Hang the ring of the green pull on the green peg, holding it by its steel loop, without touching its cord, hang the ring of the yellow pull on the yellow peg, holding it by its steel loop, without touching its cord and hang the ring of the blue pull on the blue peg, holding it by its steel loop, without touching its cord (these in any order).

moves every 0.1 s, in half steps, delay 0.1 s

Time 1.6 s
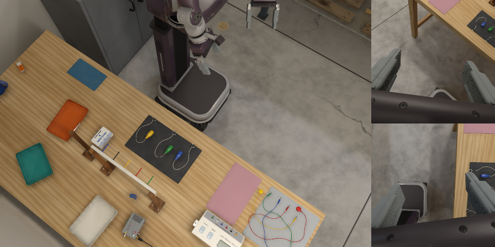C570 R528779409536591479459495409094e495672467 L580794457497568426400499503094e567688517

B560518500
B555516500
B549515501
B542513501
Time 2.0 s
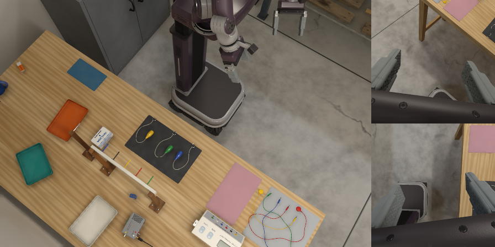C570 R553779401536591479459495409094e521672458 L605794449497568426400499503094e593688508

B535511500
B528508500
B520506500
B512503500
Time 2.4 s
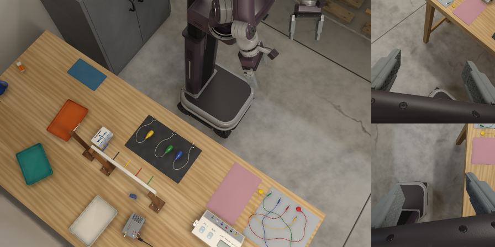C570 R567779396536591479459495409094e537672453 L619794444497568426400499503094e608688504

hold
hold
hold
hold
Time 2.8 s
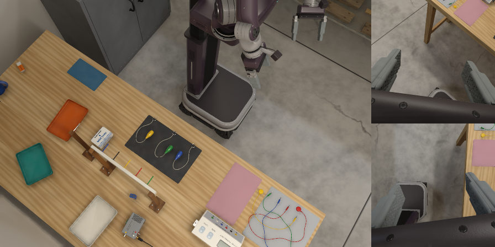C570 R568779395536591479459495409094e540672452 L620794444498568426400500503094e611688502

hold
hold
hold
R494502496500498502500
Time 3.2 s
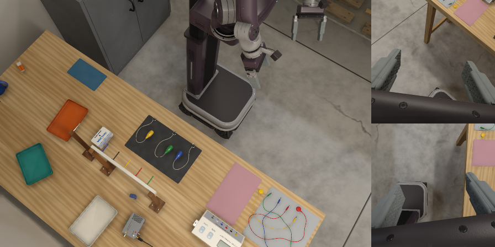C570 R568779395536591479459496409094e539672452 L620794444498568426400500503094e611688502

R485508483498496506500
R474514469495492512500
R460524454493490518500
R449534441493486522500
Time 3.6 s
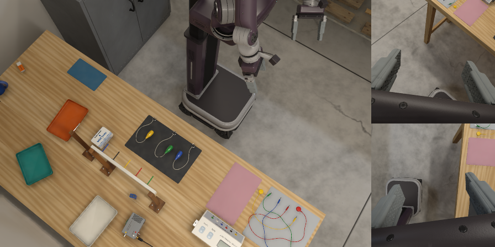C570 R564781390531593479463491407094e540673447 L620794444498568426400500503094e611688502

R435544433493482526500
R420554426492476530500e495522400
R406564423492472534500e486532389
R392578426494468536500e474546382
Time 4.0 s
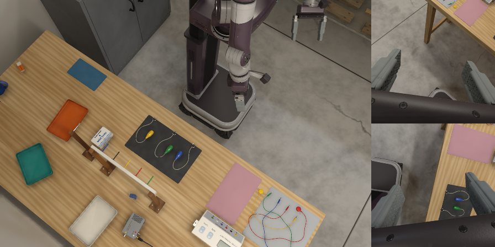C570 R549792376517596479481482403094e540676429 L620794444498568426400500503094e611688502

R381590432494466536500e462562384
R375602443496462536500e450576391
R370612457498460534500e437592397
R373620473500458532500e429604410
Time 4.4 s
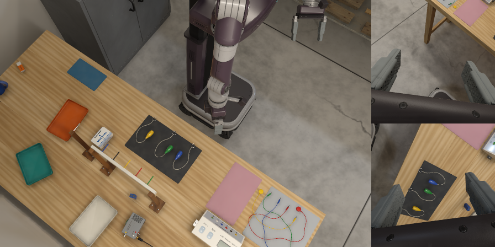C570 R524812362500598479513479403094e531689404 L620794443498568426400500503094e612688502

R374628489502456530500
R388628504503456526500
R401628521503458524500
R416624532503460522500
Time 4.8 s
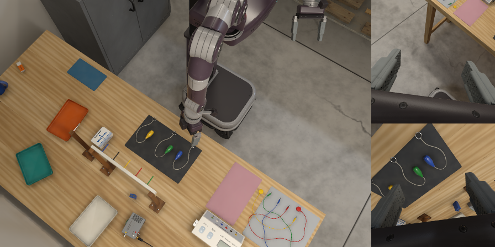C570 R498841360488597480547488413094e514713388 L620794443498568426400500503094e612688502

R432616541503464518500
R446606545501466514500
R462592546501470512500e451594509
R474578541501476510500e460580508
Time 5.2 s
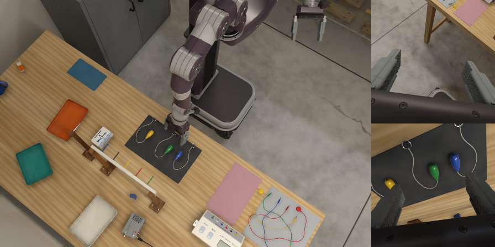C570 R485865368484596478570496429094e500737387 L620794444498568426400500503094e612688502

R484562535500480508500
R491542528500486506500
R495526518500492504500
R499512510
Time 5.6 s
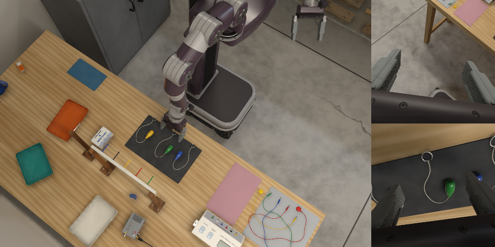C570 R482878375482596477579500438094e493751389 L620794444498568426400500503094e611688503

hold
hold
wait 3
R502496502
hold
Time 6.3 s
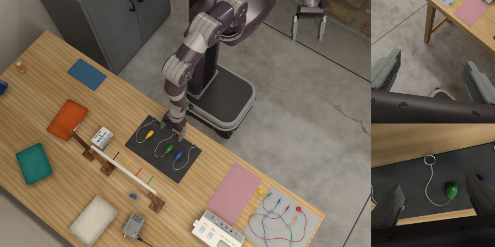C570 R482879375482596476579500439094e493753390 L620794444498568426400500503094e611688503

hold
R502506502500500500460
R502516504500498500460
R504528506500498500460
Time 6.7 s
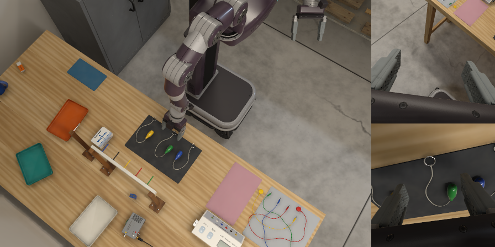C570 R482880375482596477579500439065e493754390 L620794444498568426400500503094e611688503

R504532506500500500477
R504528504
R504520504500500502495
R504514504
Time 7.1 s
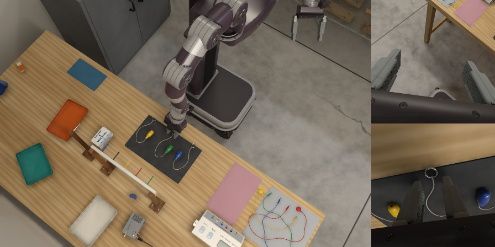C570 R482886376482596477580500439025e493760390 L620794444498568426400500503094e611688503

R502508502
R500502500
hold
hold
R502498502
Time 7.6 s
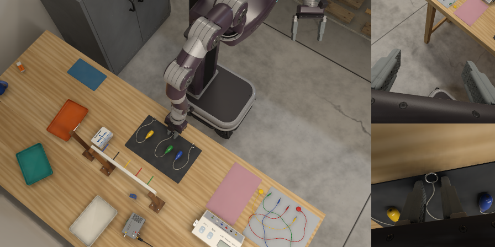C570 R483888376482595477580501440025e493763390 L620794444498568426400500503094e611688503

R502500504500500500495
R502502504
R502504502
hold
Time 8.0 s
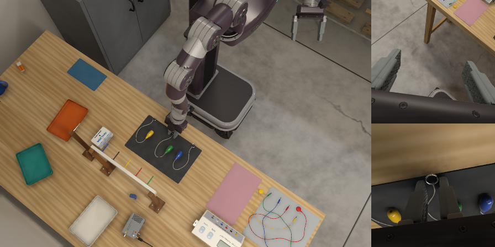C570 R483888377482595477580501440020e493763390 L620794444498568426400500503094e611688503

hold
hold
R500502500500500500497
hold
hold
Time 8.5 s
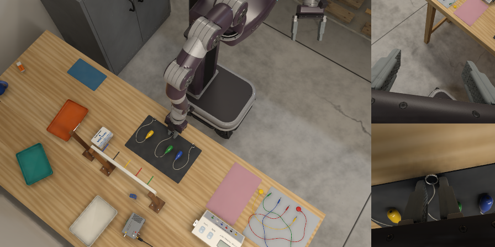C570 R483888377482596477580500440020e493763390 L620794444498568426400500503094e611688503

hold
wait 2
R500498502498500500496
R500492500498500502500
R500472494496498506505
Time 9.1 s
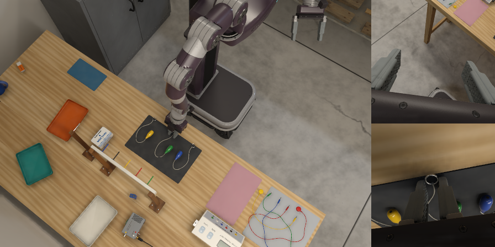C570 R483888377482595476580500440019e493763391 L620794443498568426400500503094e611688503

R501450488491494510500
R497424476489482515500
R498404464489470521500
R497386452491456528500
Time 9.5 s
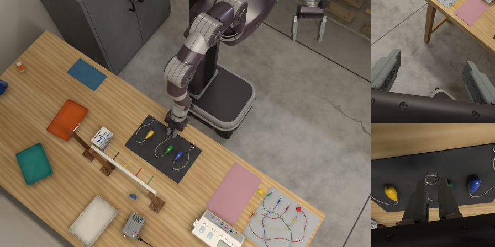C570 R482876372476592468585504447019e494755389 L620794444498568426400500503094e611688503

R497380448494442536500
R499374450500432544500
R500374456501430550500
R504376468503430554500
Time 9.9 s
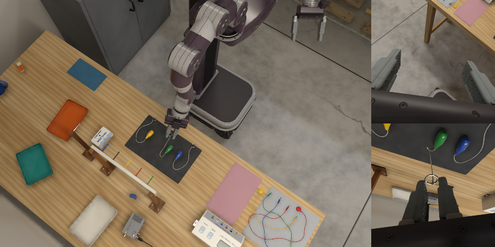C570 R481850362469583454595529488019e499734389 L620794443498568426400500503094e611688503

R505378478505430560500
R507388488507436562500
R506400492509440565500
R505422484511440567500
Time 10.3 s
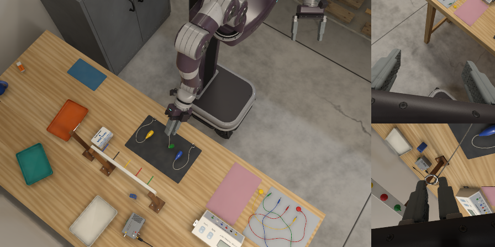C570 R482825357462570440569565533019e505716394 L620794444498568426400500503094e611688503

R504446470510442569500
R497470452510444571500
R485488433510448573500
R472498414512452575500
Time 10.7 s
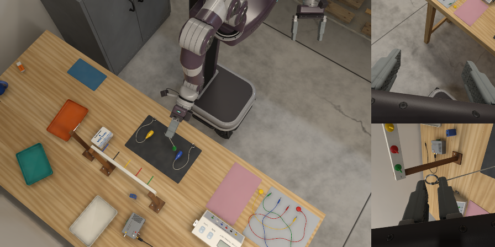C570 R482816349458556428509581557019e508713395 L620794444498568426400500503094e611688503

R463502404514456575500
R461502404516462573500
R467502412517466567500
R478504427517472555500
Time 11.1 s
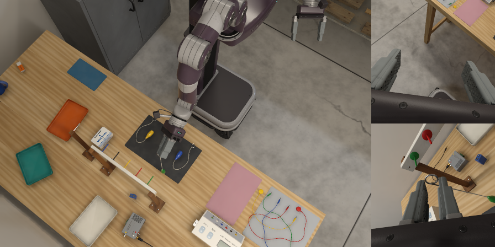C570 R474817329456541420450563560019e506723389 L620794443498568426400500503094e611688503

R489506441518478543500
R496508460513484529500
R497506476507490516500
R499504490504496508500
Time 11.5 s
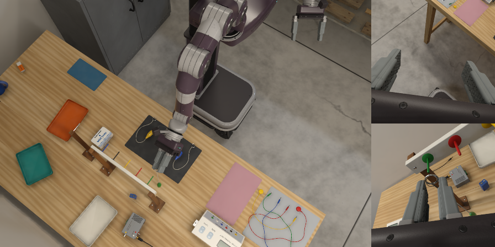C570 R471819317458538418427539556019e506730385 L620794444498568426400500503094e611688503

R500500498502498502500
hold
hold
hold
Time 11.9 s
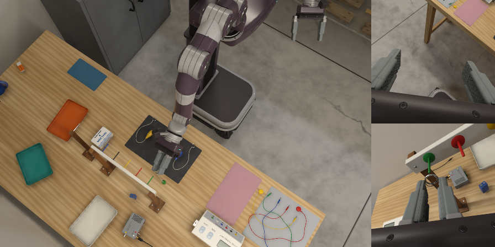C570 R471820316458538418425537555019e506731385 L620794444498568426400500503094e611688503

hold
hold
R502500496
R500502492
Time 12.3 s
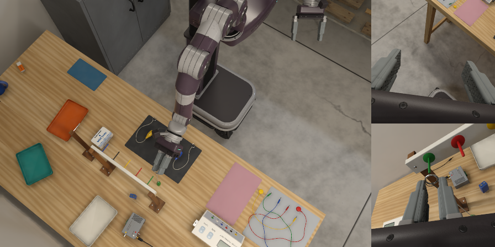C570 R471820316458538418425537555019e506731385 L620794444498568426400500503094e611688503

R495500488
R491498484
R489500483
R487500483
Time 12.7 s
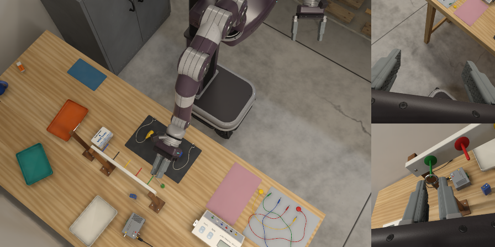C570 R469820312458538418425537555019e506733384 L620794444498568426400500503094e611688503

R487498483
R489500485
R491500489
R492502494
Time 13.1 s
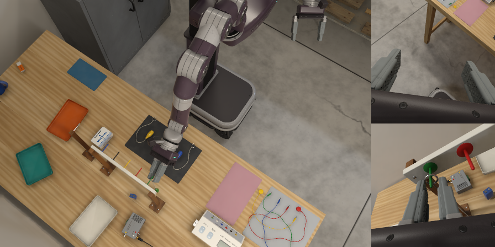C570 R466821308458538418425537555019e505735383 L620794444498568426400500503094e611688503

R498502498
R500500500
hold
hold
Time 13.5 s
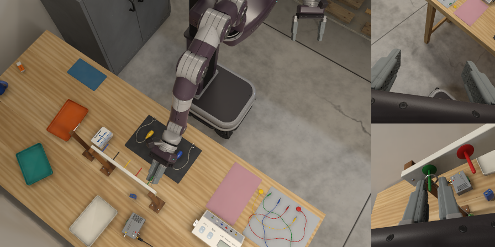C570 R466822307458538418425537555019e504737383 L620794444498568426400500503094e611688503

hold
hold
hold
hold
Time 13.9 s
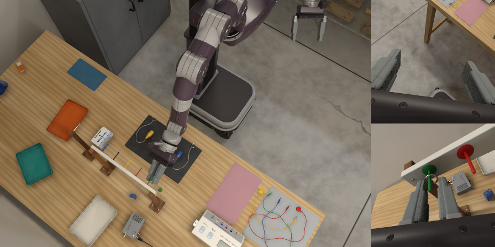C570 R466822307458538418425537555019e504737383 L620794444498568426400500503094e611688503

R502498502500500500517
hold
hold
hold
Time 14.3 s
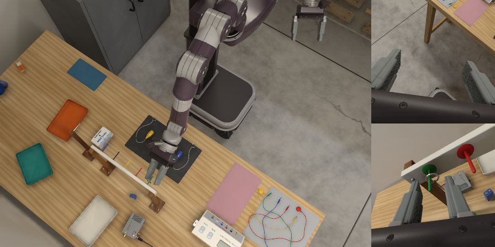C570 R466822307458538418425537555036e504737383 L620794444498568426400500503094e611688503

hold
hold
hold
R502498506
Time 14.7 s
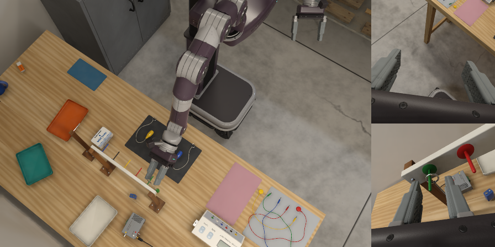C570 R466822307458538418425537555036e504737383 L620794444498568426400500503094e611688503

R505496512
R515496525
R526498535500500498500
R534506542499504488500
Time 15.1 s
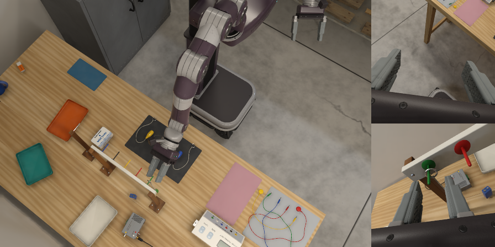C570 R468822311458538418425537555036e505735383 L620794443498568426400500503094e611688503

R538514546497510476500
R540528546494522456500
R540540542491536435500e519496489
R544556544488548421500e519502483 Le504498494
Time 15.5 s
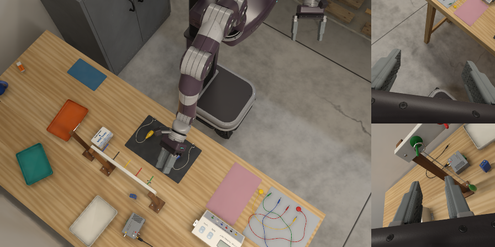C570 R476826320459546421444555562036e508732384 L620794444498568426400500503094e611688503

R548568549488558413500
R547576553489566411500
R547578555488570413500
R543580554490576417500
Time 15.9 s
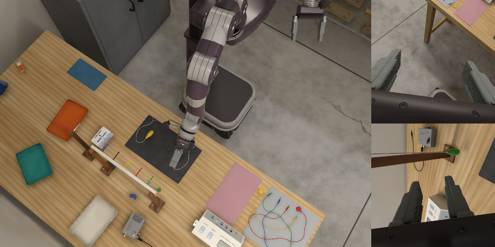C570 R486841331462565434518575564036e512734381 L620794443498568426400500503094e612688502

R541580554492580421500
R539582556492586425500
R537584558494590430500
R535586560497594434500
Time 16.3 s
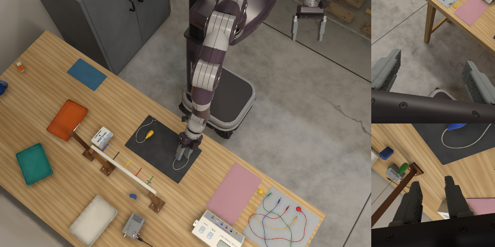C570 R495860342468582452585547524036e516742379 L620794444498568426400500503094e612688502

R533584560499594440500
R531578558501588450500
R527568553502576460500
R522552541501554472500
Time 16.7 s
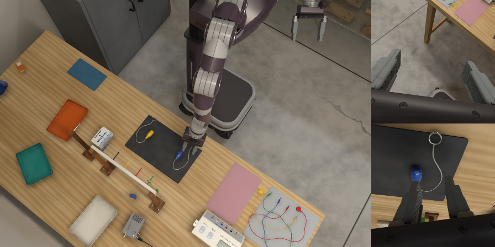C570 R502878354477593470591510460036e517753378 L620794443498568426400500503094e612688502

R516536531501534482500
R509518516500516492500
R506508508500506496500
R502500504
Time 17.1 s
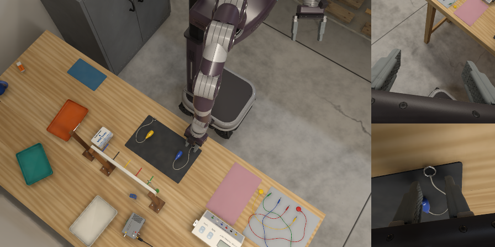C570 R505885360481595476580500440036e517760379 L620794444498568426400500503094e612688502

hold
hold
hold
hold
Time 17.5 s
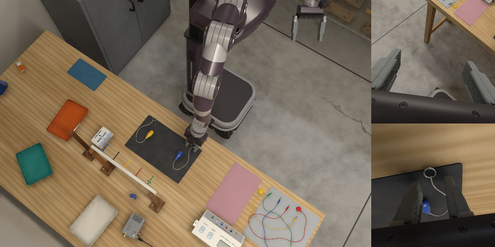C570 R505885360482595476580500440036e517760379 L620794444498568426400500503094e612688502

hold
hold
hold
hold
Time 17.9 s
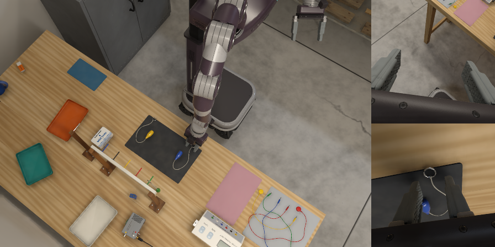C570 R505885360482595476580500440036e517760379 L620794444498568426400500503094e612688502

hold
hold
hold
hold
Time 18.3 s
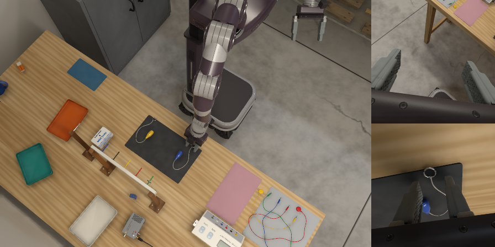C570 R505885360482595476580500441036e517760379 L620794444498568426400500503094e612688502

hold
hold
hold
R500504504500500500495
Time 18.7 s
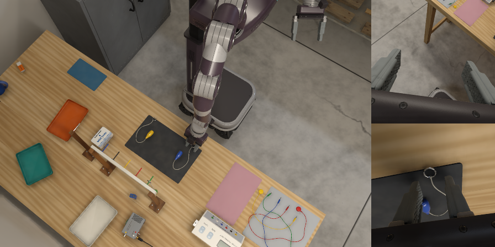C570 R505885360482595476580500441036e517760379 L620794444498568426400500503094e612688502

R500510506500500500489
R502512506
R502508504
R500502502
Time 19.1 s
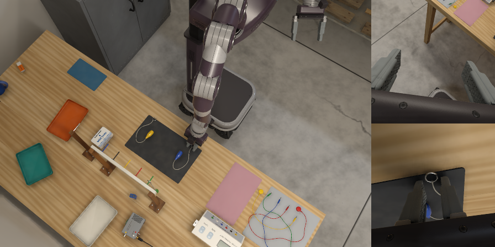C570 R505888361482595476580500441025e517762380 L620794444498568426400500503094e612688502

hold
hold
hold
R500500502
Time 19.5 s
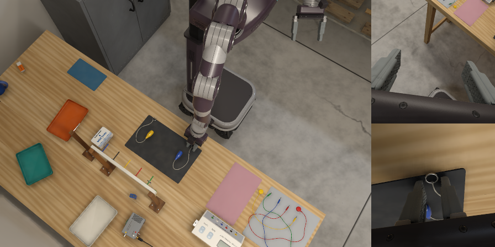C570 R505888361482595476580500441025e517763380 L620794444498568426400500503094e612688502

R500502502500500500496
R500502502
R500502502
hold
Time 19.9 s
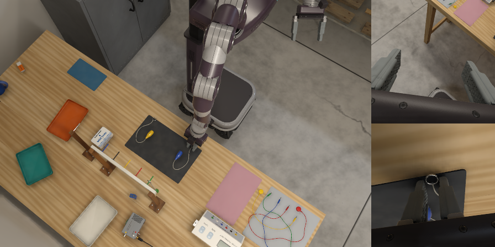C570 R505888361482595476580500441021e517763380 L620794444498568426400500503094e612688502

hold
hold
hold
hold
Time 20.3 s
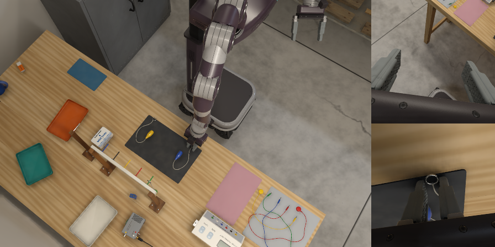C570 R505888361482595476580500441021e517763380 L620794444498568426400500503094e612688502

hold
hold
hold
hold
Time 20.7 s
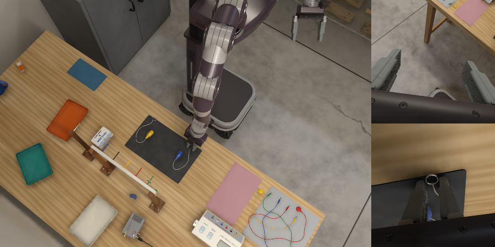C570 R505888361482595476580500441021e517763380 L620794444498568426400500503094e612688502

hold
hold
hold
R500502502500500500497
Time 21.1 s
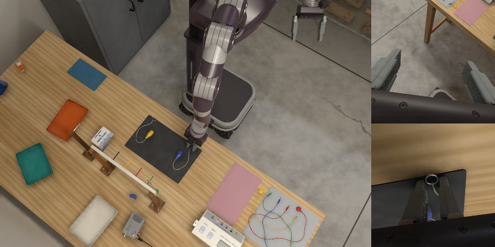C570 R505888361482595476580500441021e517763380 L620794444498568426400500503094e612688502

hold
hold
hold
hold
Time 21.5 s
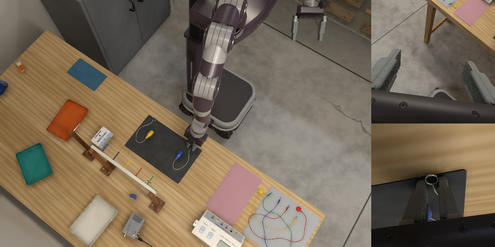C570 R505888361482595476580500441019e517763380 L620794444498568426400500503094e612688502

hold
hold
hold
hold
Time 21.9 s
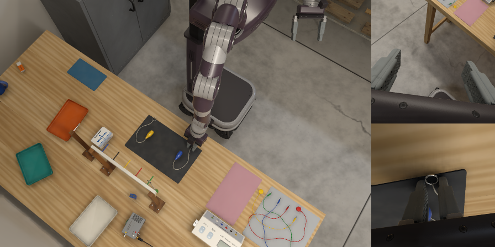C570 R505889361482595476580500440019e517763380 L620794444498568426400500503094e612688502

hold
hold
hold
hold
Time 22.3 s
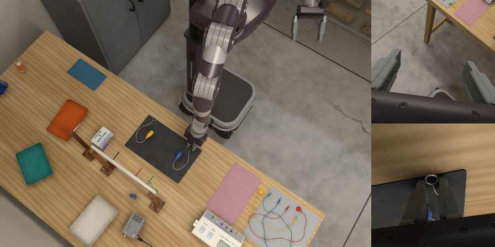C570 R505889361482595476580500440019e517763380 L620794444498568426400500503094e612688502

hold
hold
R502498500498500500496
R500492500498498502500
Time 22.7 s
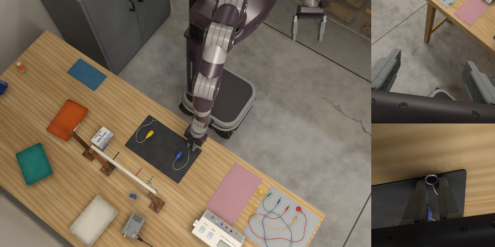C570 R505888361482595476580500440019e517763380 L620794444498568426400500503094e612688502

R496472498494498504505
R490450495490496505500
R483424489487488511500
R475404483487476517500
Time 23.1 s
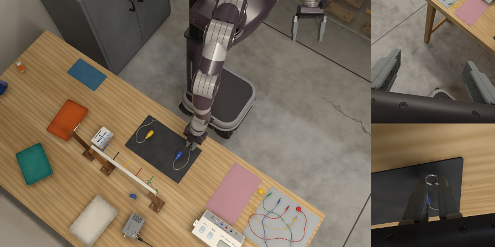C570 R503881360480593470582500443019e516759380 L620794443498568426400500503094e612688502

R469388476489462527500
R465376472490450536500
R467374472496440544500
R473376475499432550500
